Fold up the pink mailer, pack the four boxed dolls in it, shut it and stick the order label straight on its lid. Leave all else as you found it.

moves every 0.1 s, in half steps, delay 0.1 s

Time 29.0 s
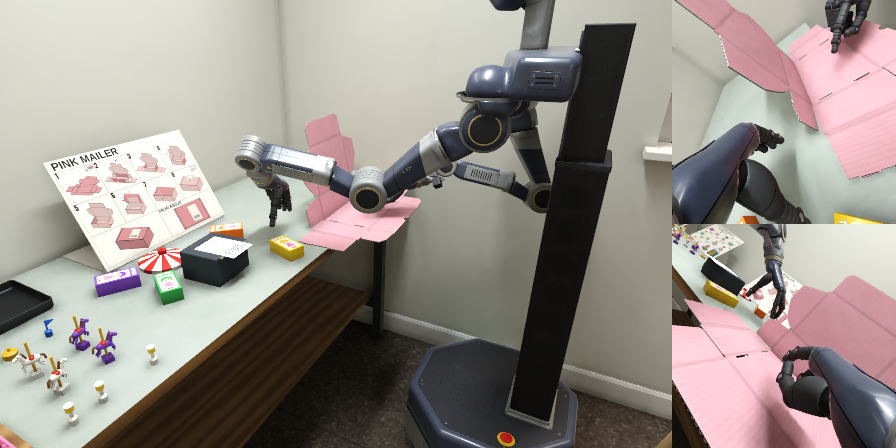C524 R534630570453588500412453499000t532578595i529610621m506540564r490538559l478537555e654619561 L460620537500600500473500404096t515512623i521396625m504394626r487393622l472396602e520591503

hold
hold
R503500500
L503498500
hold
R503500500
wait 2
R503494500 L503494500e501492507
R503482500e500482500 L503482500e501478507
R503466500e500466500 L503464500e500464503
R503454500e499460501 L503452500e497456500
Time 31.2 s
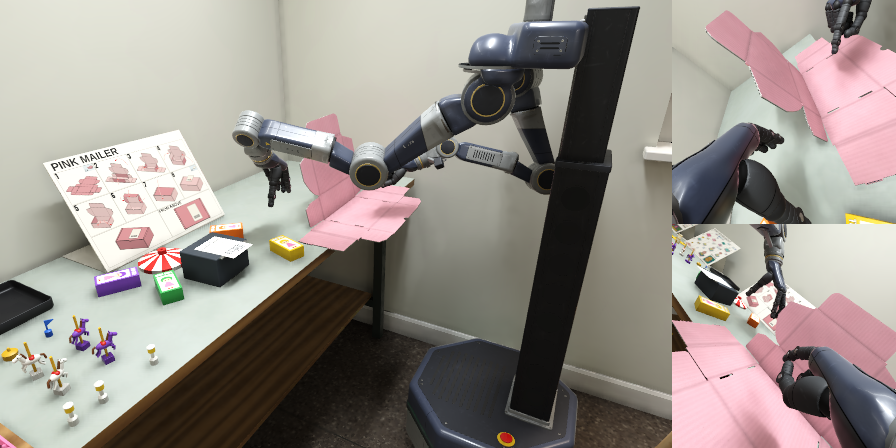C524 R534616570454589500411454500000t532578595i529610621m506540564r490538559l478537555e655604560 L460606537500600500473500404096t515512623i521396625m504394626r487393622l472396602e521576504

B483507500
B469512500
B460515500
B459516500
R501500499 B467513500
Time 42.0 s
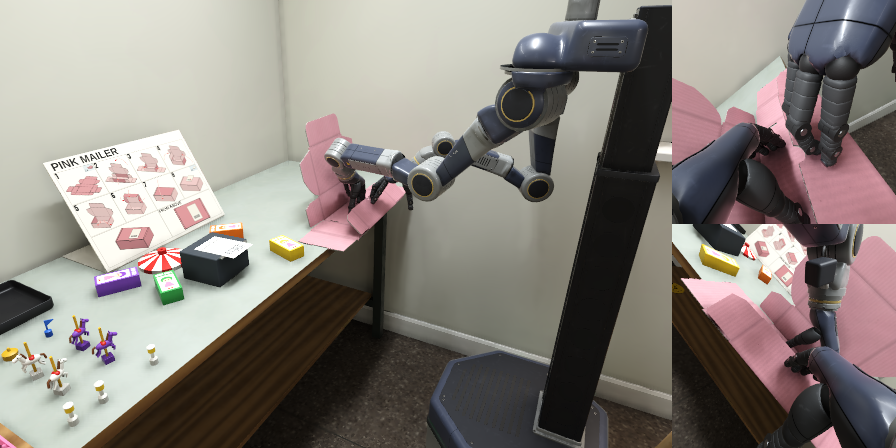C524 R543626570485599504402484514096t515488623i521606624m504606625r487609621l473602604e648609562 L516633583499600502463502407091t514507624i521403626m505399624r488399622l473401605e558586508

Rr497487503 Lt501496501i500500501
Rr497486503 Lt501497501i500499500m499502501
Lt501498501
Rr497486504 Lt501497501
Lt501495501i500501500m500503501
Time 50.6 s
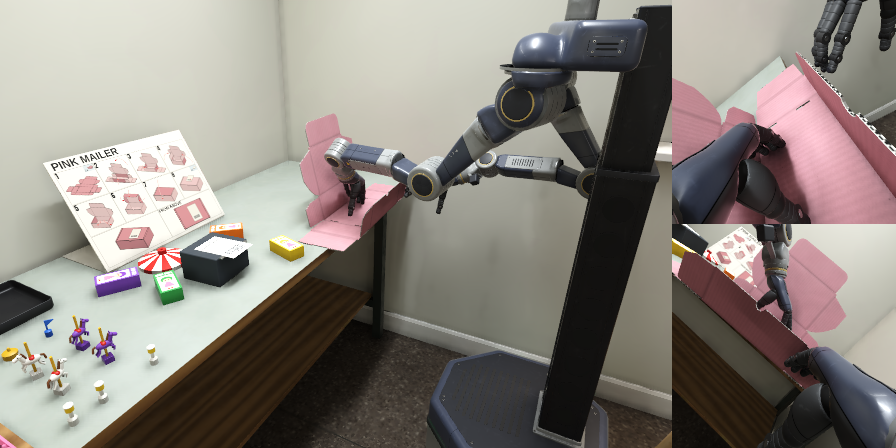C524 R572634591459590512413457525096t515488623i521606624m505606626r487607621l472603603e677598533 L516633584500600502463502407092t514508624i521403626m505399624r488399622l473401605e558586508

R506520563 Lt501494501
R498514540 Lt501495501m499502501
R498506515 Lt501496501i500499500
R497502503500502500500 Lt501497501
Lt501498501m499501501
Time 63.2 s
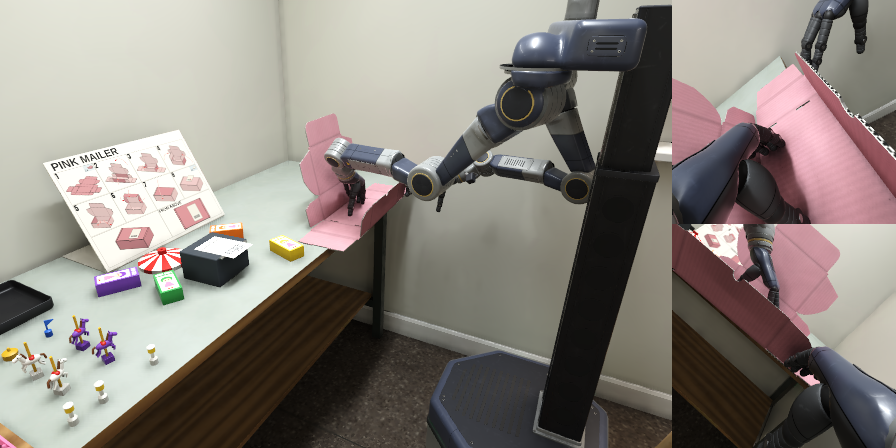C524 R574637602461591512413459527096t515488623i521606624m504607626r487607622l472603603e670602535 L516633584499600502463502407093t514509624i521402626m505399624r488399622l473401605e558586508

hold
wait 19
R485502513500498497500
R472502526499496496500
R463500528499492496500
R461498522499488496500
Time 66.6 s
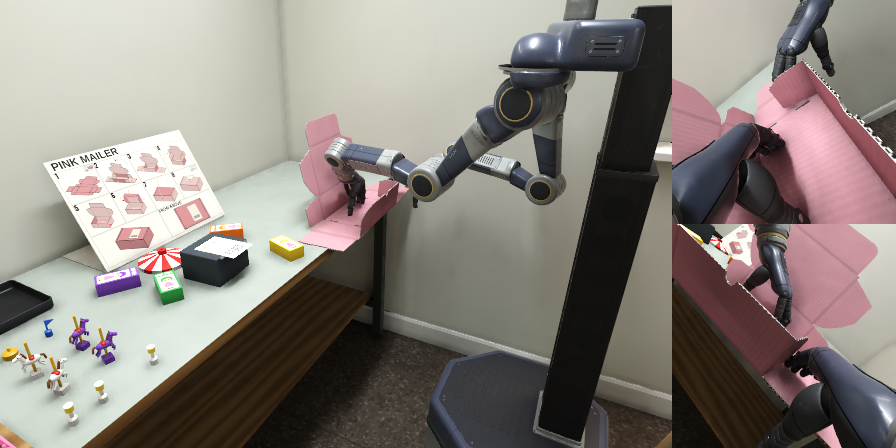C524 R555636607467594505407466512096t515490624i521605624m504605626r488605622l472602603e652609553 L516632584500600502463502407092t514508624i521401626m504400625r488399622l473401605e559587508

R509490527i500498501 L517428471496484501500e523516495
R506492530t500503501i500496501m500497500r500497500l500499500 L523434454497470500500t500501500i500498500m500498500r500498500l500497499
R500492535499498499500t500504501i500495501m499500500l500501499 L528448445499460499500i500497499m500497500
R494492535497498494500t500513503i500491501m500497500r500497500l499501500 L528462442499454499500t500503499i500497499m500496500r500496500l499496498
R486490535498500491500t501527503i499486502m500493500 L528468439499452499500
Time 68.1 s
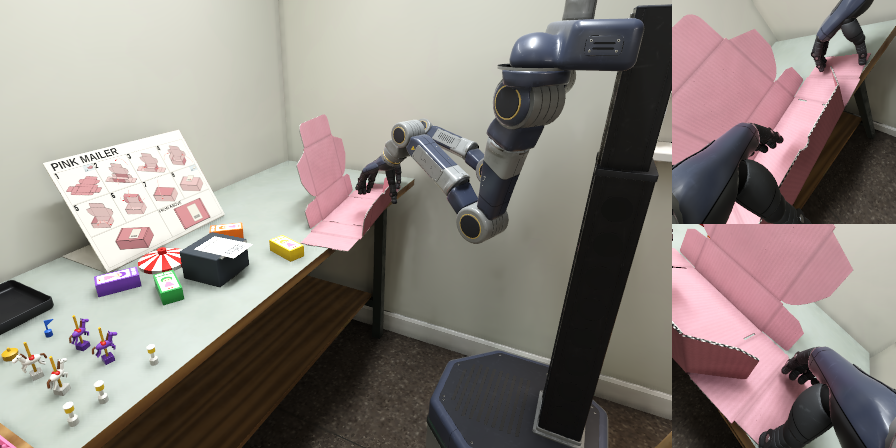C524 R543630632488599492401489511079t515497624i521592626m504591625r488591622l473592608e624602580 L533618562500600500563500423096t515512623i521394624m504394625r488393622l472397603e587606486

R479492519498498491500t500501499m500496500r500497500l500499500 L487566504
R482494516496498493500t500499499i500499499l500501500 L493546501
R484494515496500493500t500503500i500497500m500498500r500498500l500501500 L497530497500502500500
R485494513497500494500i500499500 L496520490500514500500
R488496511499500496500t500513500i500494500m500496500 L491522484497530500500
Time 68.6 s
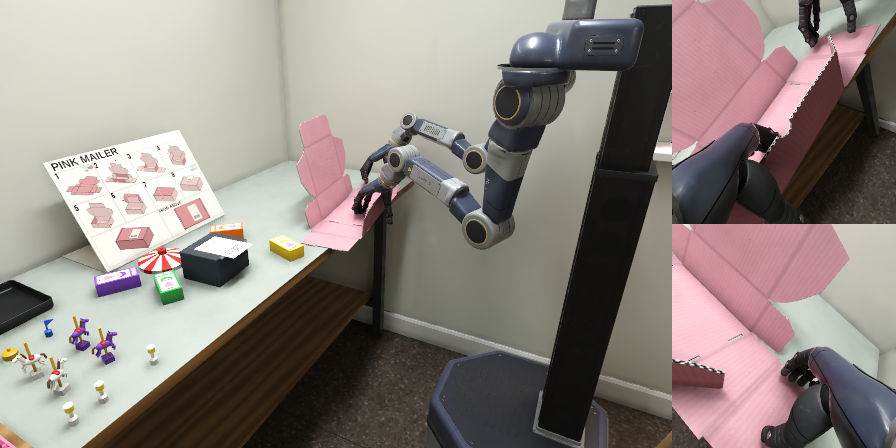C524 R537629637497599487401498510068t515505624i521587625m504587625r488587622l473588610e615595588 L530633564499600501564501424096t515512623i521394624m504395625r488393622l472397603e588607482

R493498507499500496500t500502500i500499500m500499500 L488522484494536497500
Rt500507500i500496500m500498500 L488522484495536494500m500499502
Rt500496500i500502500m500502500l499501500 L488526484495534494500
L489528485493532495500m500498502
L496528490492520494500m499498502
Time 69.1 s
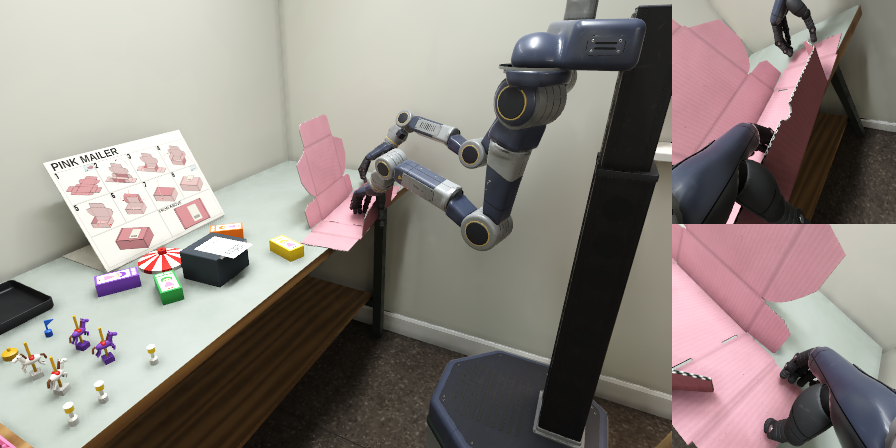C524 R536628639500599486400501510057t515512625i521583626m504585625r488587622l473589609e613593591 L527634561497600504539505408096t515512623i521394624m504395624r488393622l472397603e587607481

hold
Lm499498503
hold
Lm500497502
L503528494
Lm500496502
Lm499496502
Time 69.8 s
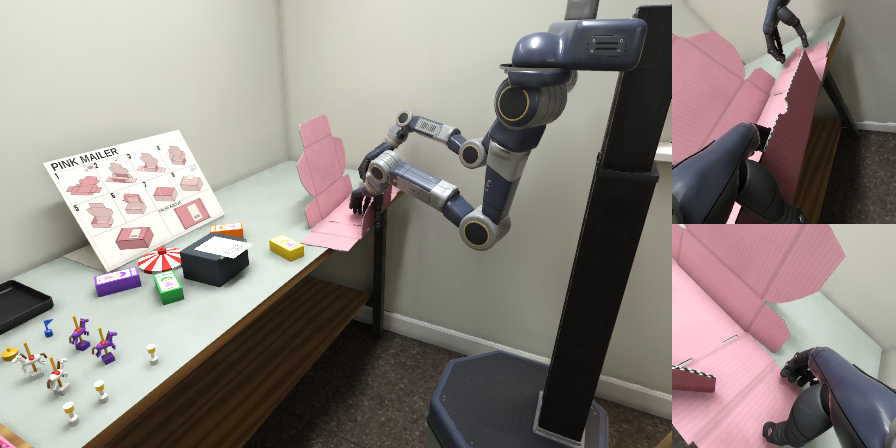C524 R536628639499599486400501510063t515508625i521586626m504586625r488587622l472589609e613593591 L525634560497600506532507405096t515512623i521394624m504395625r488393622l472397603e586607482

hold
hold
Lm499495501
Lm499495500
hold
hold
hold
Lm498495501
hold
hold
hold
Lm498494500
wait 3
R494502500503506497500t500497500i500503500m500502500r500502500l501501499
R490500498506512495500t500494500i500505500m500505500r500505500l500504499
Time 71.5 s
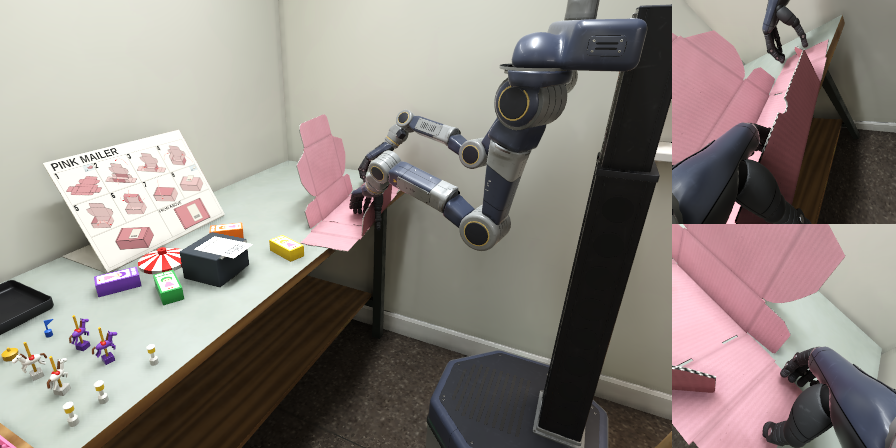C524 R536628639500599486401501510063t515508625i521586626m504586625r488587622l472589609e613593591 L526634560497600506531506405096t515512623i521394624m504394625r488393622l472397603e586607481

R489500497506516495500t500492500i500508500m500508500r500508500l500507497 Lm499494501
R489500497506516495500t500495500i500504500m500504500r500504500l499506498
R490498498506516495500t500492500i500507500m500507500r500507500l500507497
R490498498507516493500l500506497
R490500498506516492500t500492499i500506500m500508500r500508500l500508496
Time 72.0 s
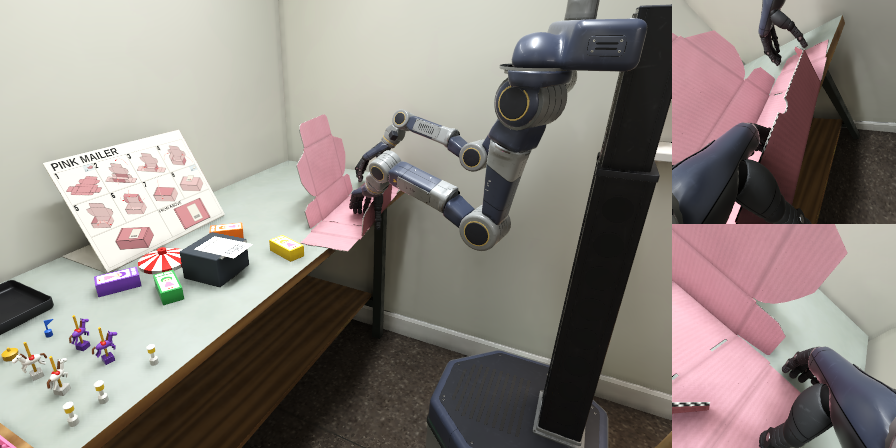C524 R534627638503600492403505525084t515497625i521596626m504596625r488597622l473595607e612594588 L526634560497600506531507405096t515512623i521394624m504394625r488393622l472397603e586607482

R489502497505516493500i500505500l499507497
R492506497506514495500t500494499i500507499m500507500r500507499l499507497
R496514496506512495500m500505500l499505497
R500518497503508497500r500503500
R504520499 L503526497486500494500
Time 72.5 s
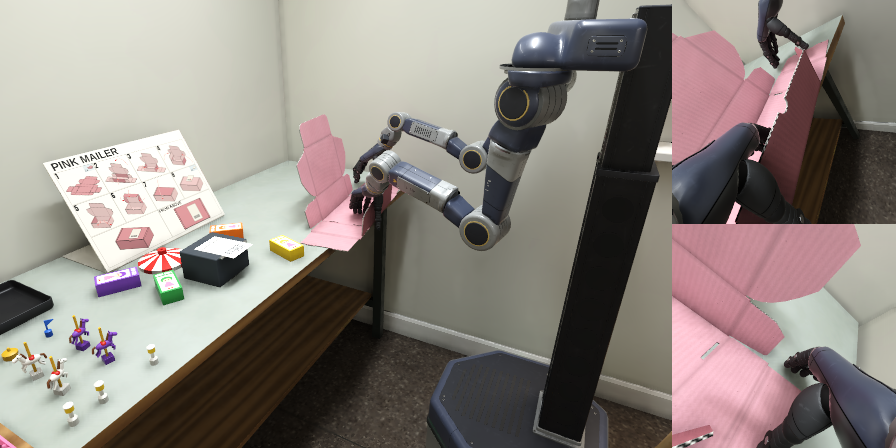C524 R532629637508600496408509538096t515489623i521605624m504606626r488606621l472602604e611595586 L526634560497600506531507405096t515512623i521394624m504394625r488393622l472397603e586607481

R506522500 L499516501486492494500
R509520498 L493506507488486492500m498494501
R519512494500504500500 L494506505
R532508487500508497500 L496506498492504497500m498501501
R536508486500510497500 L497506494493510498500m499503501
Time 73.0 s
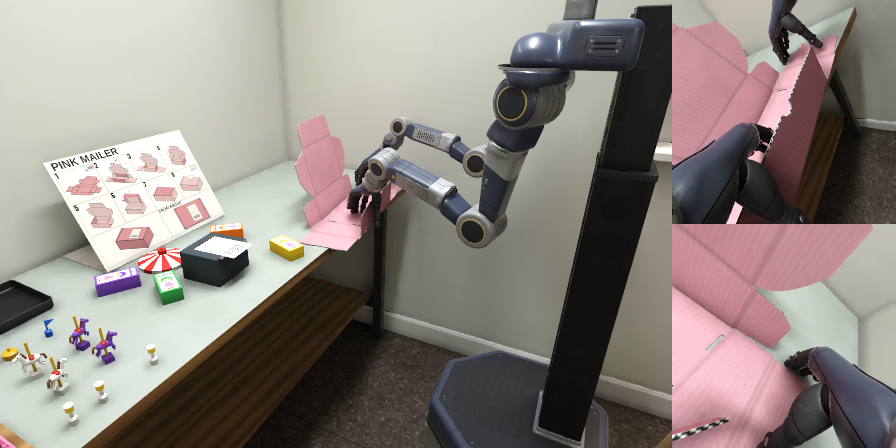C524 R535632637507600497409507540096t515488623i521606624m505610624r488607622l472601604e614597584 L524634561499600503537503407096t515512623i521394624m504387625r488393622l472397603e585607483

R530506489497510497500m499496501 L497506494494510497500m499505501
R526506490497510497500m499494501 L499506496494510497500m500507501
R524506491499510496500 L497508494494510497500m500508501
R526506490499510496500i500499501m499494502 L497508494496510496500m500508501
R523504490497510497500m499494502 L497510494496508498500m500509502
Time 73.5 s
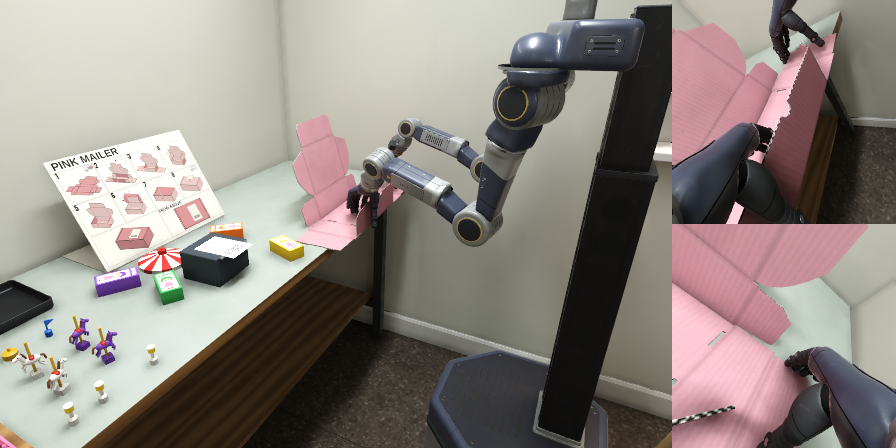C524 R541632634506600497413507549096t515488623i521606624m504609625r488607622l472601604e620601579 L523633561499600502528502404096t515513623i521394624m503389625r488393622l472397603e583606485

R512496495i500498501m499494502 L500520494496506498500t501499500m501509502
R498488504497500497500t500506501i500496501m500492500r500496500l500499501 L503528494
R490488509494486503500t500505502m500498500r500494500 L503530494m501508502
R488490514491474508500t500513503i500495501m500498500r500494500 Lm501508503
R488492516491468511500t501527502i499487503m500494501r500495500l500498501 Lm500508503
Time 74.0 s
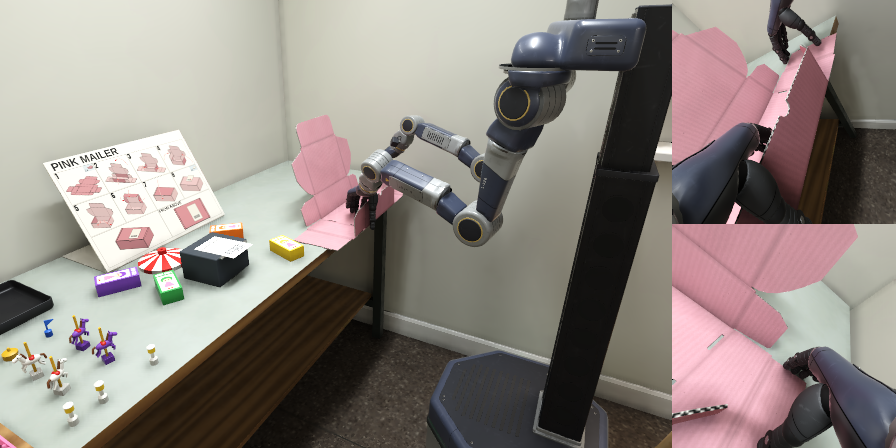C524 R542630634505600494411507545094t515493624i521601625m504604625r488602622l472600605e620601580 L522634561497600505525505403096t516511623i521394624m504392624r488393622l472397603e583606485

R485494516491468511500t501532501i499485503m500491501 Lm500509503
R485494516491468511500t500496498i500497499m500495500r500494500l500496502 Lt499500500
R487494515491470511500t499491498i501499498m500491499r500489500l500492503
R492496510495482507500i501500498m500490499r500490500l500491503 Lt499499499
Rt500498499i500500499m500496500r500496500l500498501 Lt500499500m501510504
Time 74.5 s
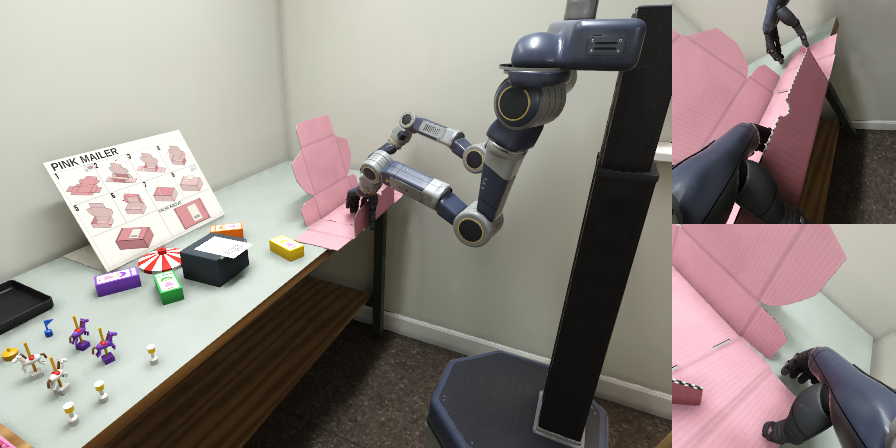C524 R538628638498599486401500517068t515508625i521590626m504592626r488590622l472593608e616596588 L522634561497600506525506403096t515512623i521394624m504392624r488393622l472397603e583606484

Rt500500499i500498499m500496500r500498500l500498501 Lt500498500
R501500499500500500500t500499500i500501500m500499500 Lt500497501
R500500500t501515499i500493500m500494499
Rt500501500i500499500m500499500 L506528492m500510503
Rt500510500i500493500m500497500
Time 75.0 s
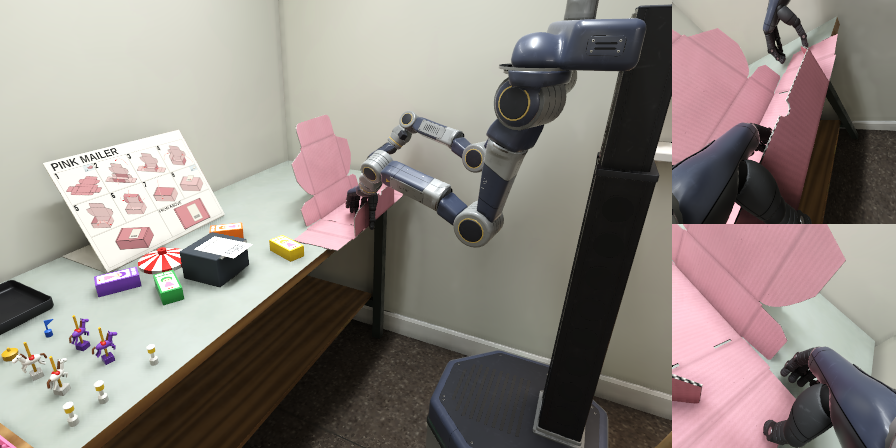C524 R538628639498599486401500516056t515514624i521585626m504585625r488587622l472589609e615595589 L522634561497600506525507403096t515508623i521394624m504393625r488393622l472397603e583606484

Rt500493500i500501500m500501500
Rt500494500m500501500 Lm500511503
hold
hold
hold
hold
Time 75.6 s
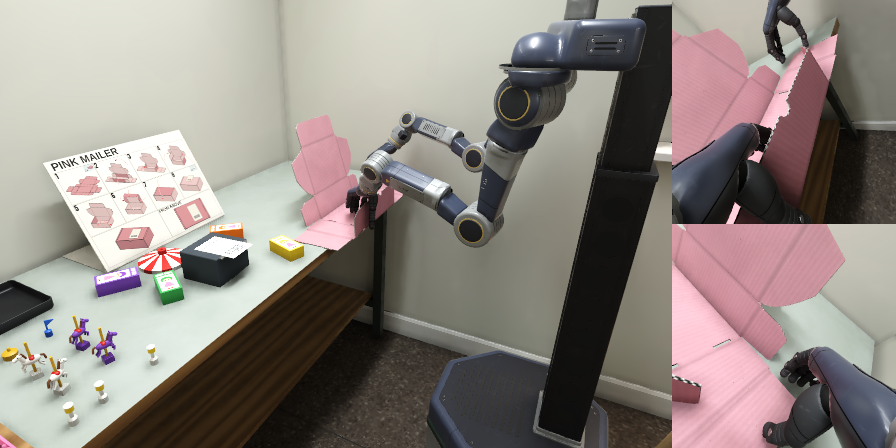C524 R538628639498599486401500516063t515508624i521586626m504586625r488587622l472589609e615595589 L522634561497600506525507403096t516508623i521394624m504393625r488393622l472397603e583606484

hold
Lm500511503
hold
Lm500512503
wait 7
R474502502500498500500t500502500m500499500r500498500l500498500
R452506503500496500500t500510500i500496500m500497500r500496500l500495500 Lt501500500m501512503
R438510494500494500500t500503500i500499500m500499500 Lm501513503
R436510480500494500500t501517498i500490499m500494499
R453508467t500498500i500498500m500498500
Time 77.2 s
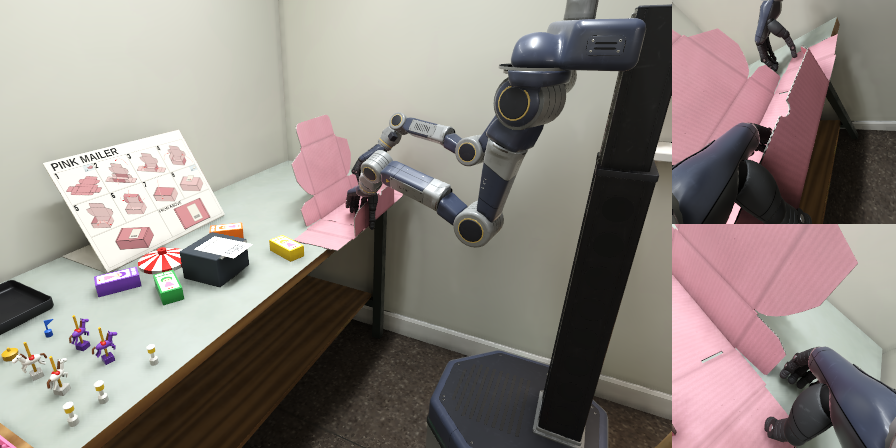C524 R528630638499599486401500512055t515514625i521583626m504584625r488583622l472584609e610591592 L522634561497600506525507403096t516508623i521394624m504393625r488393622l472397603e583606484

R479506457 Lt499500500
R509506465
R531502480t500495500i500503500m500502500r500501500l500502500
R539500486500498500500t500496500i500504500m500503500r500502500l500503500
R539502486500496500500t500496500i500504500m500504500r500503500l500504500 Lm500513503
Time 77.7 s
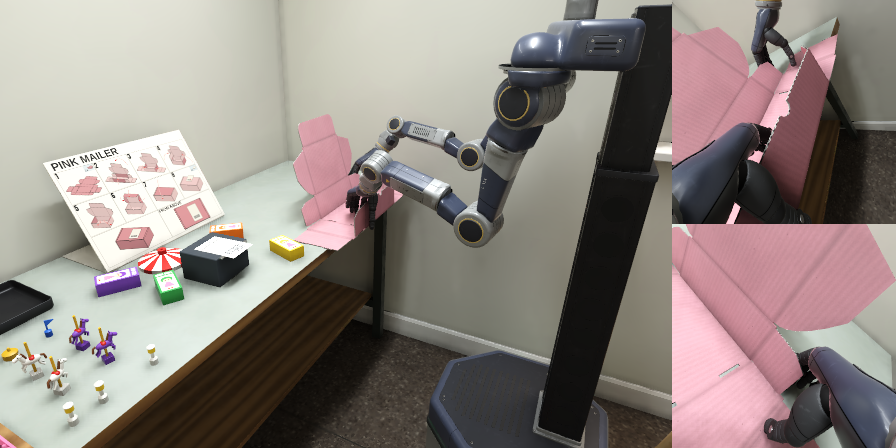C524 R527631630498599486401500512057t515511625i521583626m504582625r488583622l472585609e611593588 L522634561497600506525507403096t516508623i521394624m504393625r488393622l472397603e583606484

R536502483500496500500t500496500i500505500m500504500r500504500l500504500
R532500479499496499500t500496500i500505500m500504500r500504500
R527500476499496499500t500495500i500506500m500504500r500505500l500503499
R524500473500500500500t500495500i500505500m500504500r500504500l500503499
R520500468500506500500t500495500i500505499m500505500r500504500l500505498 Lm500514503
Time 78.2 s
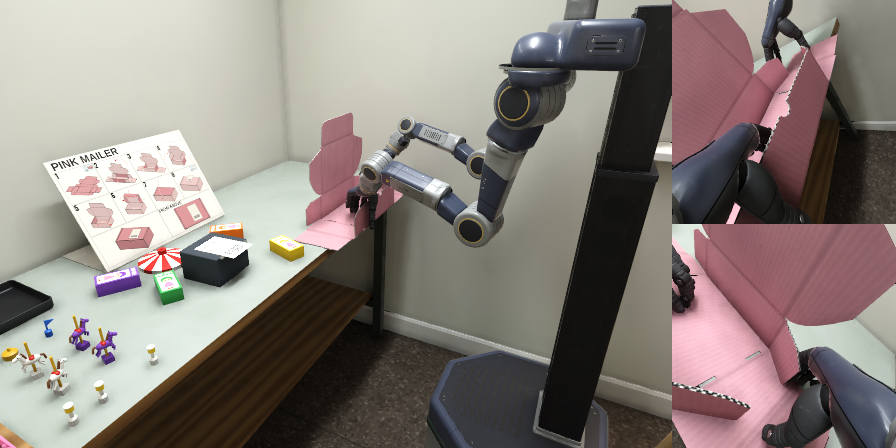C524 R536631625499599486400500509071t515505625i521592625m504589625r488590622l472591609e617599583 L522634561497600506525507403096t516508623i521394624m504393625r488393622l472397603e583606484

R516500467500514500500t500495500i501505499m500505500r500505500l500505498
R511500468500526500500t500496500i501505500m500504500
R506500468500534500500i501503500
R498500472499536499500i501500500
R491500473500534500500i500498500
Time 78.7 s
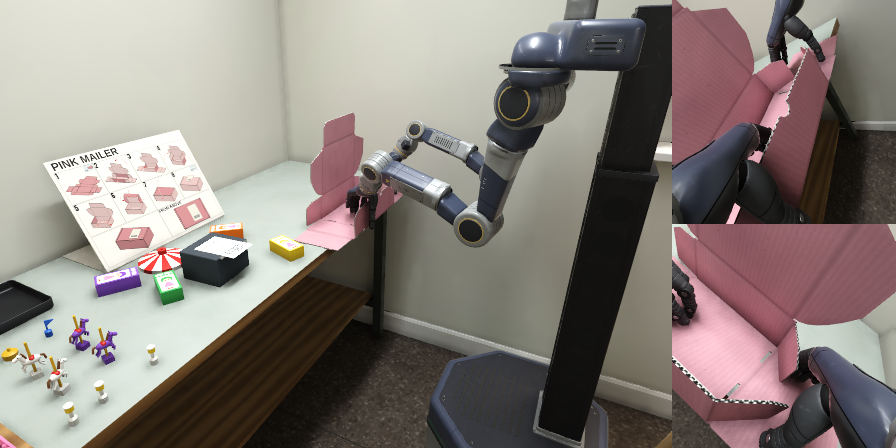C524 R540631616496599487405500531084t515499625i521599625m504595625r488595622l472596607e625604574 L522634561497600506525507403096t516508623i521394624m504393625r488393622l472397603e583606484

R483496467504528502500i500498500
R476494462506520500500i500498501 Lm501514503
R472500461504510499500
R471506459504502499500i501498501
R471508459506500497500t501500500i501498500
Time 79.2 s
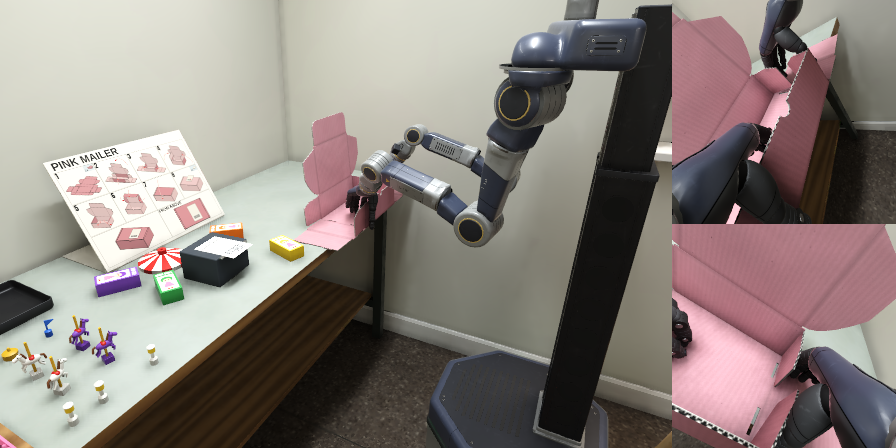C524 R534631607493599491413498549082t512498624i521596626m504595625r488595622l472596607e627606568 L522634561497600506525507403096t516508623i521394624m503394625r488393622l472397603e583606484

R469508455t504501500
R469508455503498497500
R475502463t505500500
R487500480t504499500
R496500493i501502500 Lm502512503
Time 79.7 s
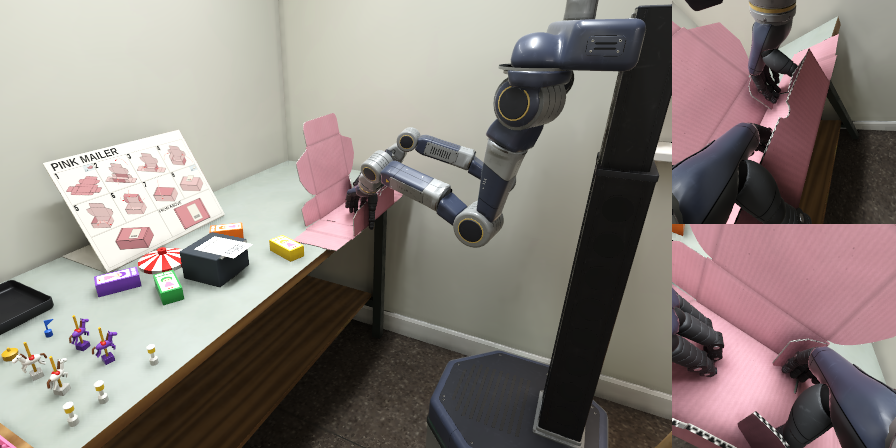C524 R527631598494600493412498548079t515500624i521594626m504595625r488595622l472596607e624605568 L522634561497600506525507404096t516508623i521394624m503394625r488393622l472397603e583606484

Rt502498500
hold
Ri500501499
hold
Rt500499500
hold
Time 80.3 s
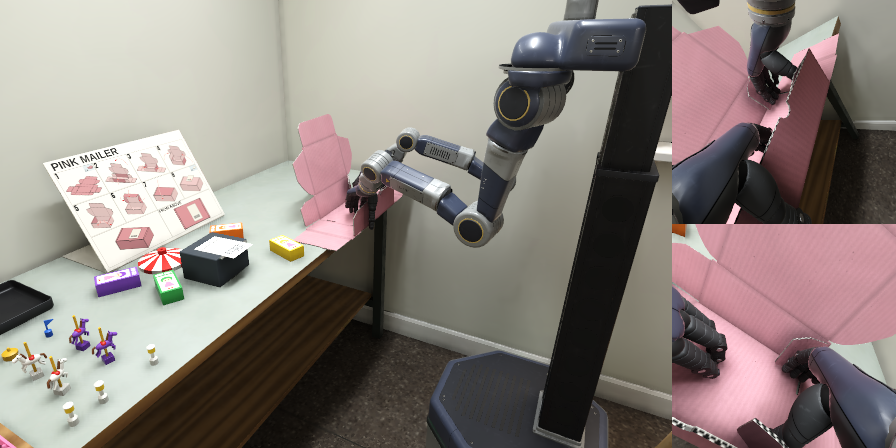C524 R527631598494600493412498548081t516499624i522595625m504595625r488595622l472596607e624605567 L522634561497600506526507404096t516508623i521394624m504394625r488393622l472397603e583606484

Ri499502500
hold
Rt499499500
Lm502512503
hold
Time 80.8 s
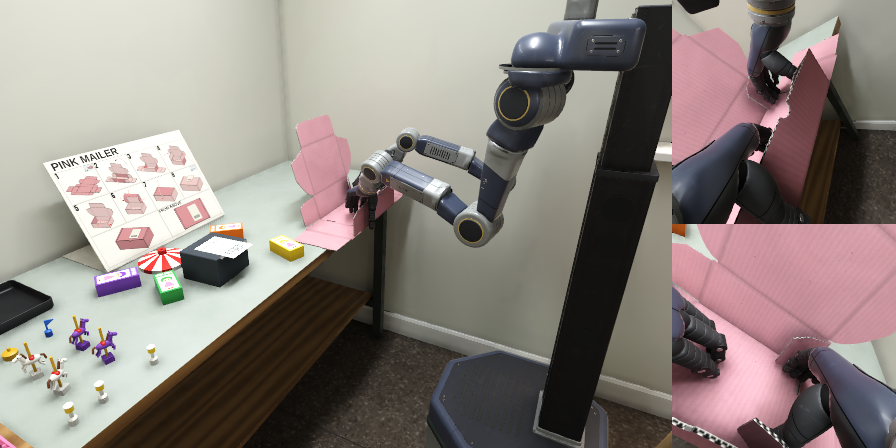C524 R527631598494600493412498548082t516498625i521596625m504595625r488595622l472596607e624605567 L522634561497600506526507404096t516508623i521394624m504394625r488393622l472397603e583606484

hold
Rt499499499i500500501
hold
Lm503511503
hold
Ri501500499
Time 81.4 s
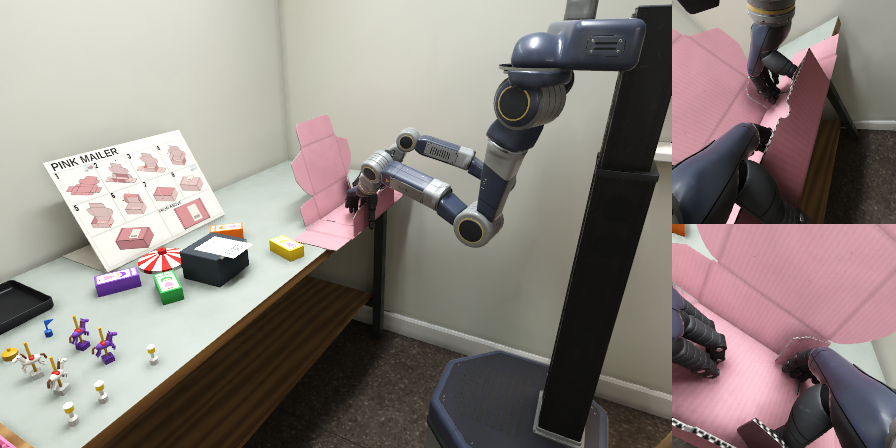C524 R527631598494600493412498548081t515499624i521595626m504595625r488595622l472596607e624605567 L522634561497600506526507404096t516508623i521394624m504394625r488393622l472397603e583606484

hold
Rt500499500i501501499
hold
Lm502511503
hold
